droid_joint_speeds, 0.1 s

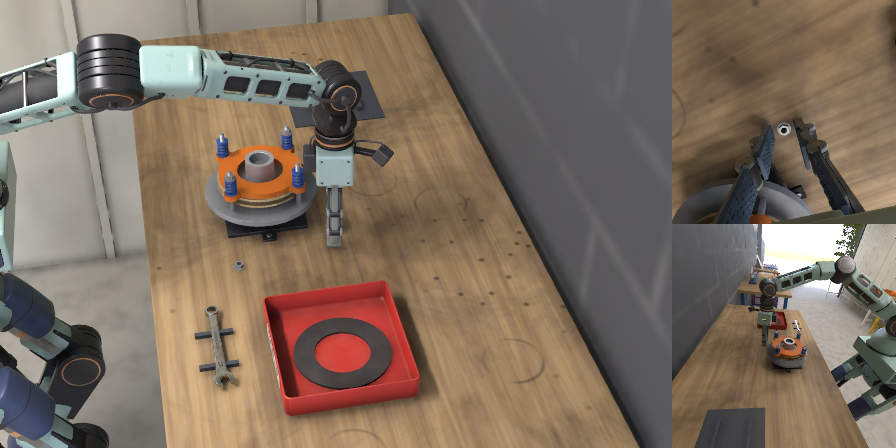R joints 35 59 49 70 -43 69 23, 636 -108 26, -1 1 -100, -17 -98 0, 30. Torso joints 330. Base. Camera 363 -1563 1231, 14 76 -63, 98 -19 -1

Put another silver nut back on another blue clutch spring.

[0.02, -0.01, 0.00, 0.03, 0.00, -0.02, 0.00, 0.78, 0.000, 0.000, 0.000, 0.00]
